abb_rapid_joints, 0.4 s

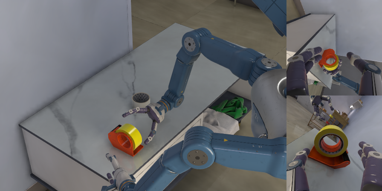R joints 101 54 85 84 -76 -121, 542 -383 78, 77 63 -12, 53 -52 66, 126, tips 0 -73 145, 12 71 147, -12 71 147. L joints 99 -18 67 118 -63 30, 660 -133 117, 34 -92 -21, 8 -19 98, 64, tips 0 41 145, 12 -39 146, -12 -40 146. Torso joints 450. Camera 639 1105 1361, -7 -80 -60, -99 10 -2
T_ROB_R: MoveAbsJ [100.5,54.1,85.5,84.1,-76.4,-121.2], vmax, fine, tool0;
T_ROB_R: g_MoveTo 126.1;
T_ROB_R: Set_thumb [0.0,-72.8,145.0];
T_ROB_R: Set_index [11.5,70.9,146.8];
T_ROB_R: Set_middle [-11.5,71.4,146.7];
T_ROB_L: MoveAbsJ [99.2,-17.5,66.7,118.4,-62.6,29.5], vmax, fine, tool0;
T_ROB_L: g_MoveTo 63.9;
T_ROB_L: Set_thumb [0.0,41.3,145.4];
T_ROB_L: Set_index [11.5,-39.4,146.3];
T_ROB_L: Set_middle [-11.5,-40.0,146.2];
Set_torso [449.6];

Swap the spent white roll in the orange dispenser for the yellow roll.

T_ROB_R: MoveAbsJ [117.1,70.6,91.2,64.9,-63.3,-115.0], vmax, fine, tool0;
T_ROB_R: Set_thumb [0.0,-72.7,145.0];
T_ROB_R: Set_index [11.5,71.0,146.8];
T_ROB_R: Set_middle [-11.5,71.8,146.7];
T_ROB_L: MoveAbsJ [99.2,-17.5,66.6,118.4,-62.6,29.5], vmax, fine, tool0;
T_ROB_L: g_MoveTo 64.4;
T_ROB_L: Set_thumb [0.0,41.6,145.4];
T_ROB_L: Set_index [11.5,-39.7,146.3];
T_ROB_L: Set_middle [-11.5,-40.1,146.2];
